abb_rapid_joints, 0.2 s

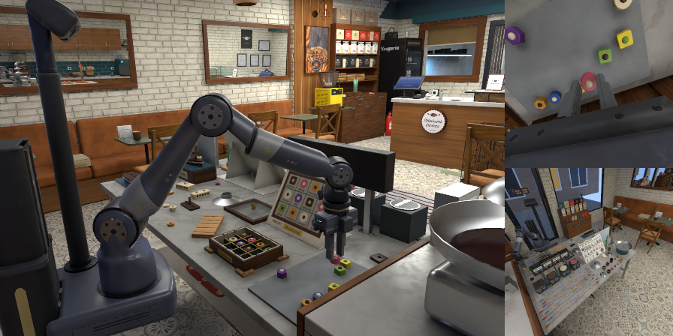R joints 24 48 64 0 68 -121, 563 -226 90, 1 0 -100, 99 11 1, 26. Torso joints 445. Base. Camera 19 -913 561, 40 88 -26, 91 -42 -3
MoveAbsJ [24.3,47.7,64.2,0.3,67.8,-120.8], vmax, fine, tool0;
g_MoveTo 26.0;
Set_torso [445.0];
Set_base [0.0,0.0,0.0];

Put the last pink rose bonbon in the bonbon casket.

MoveAbsJ [21.1,41.0,75.4,0.2,63.3,-112.1], vmax, fine, tool0;
g_MoveTo 24.0;
Set_base [0.1,-0.2,0.0];
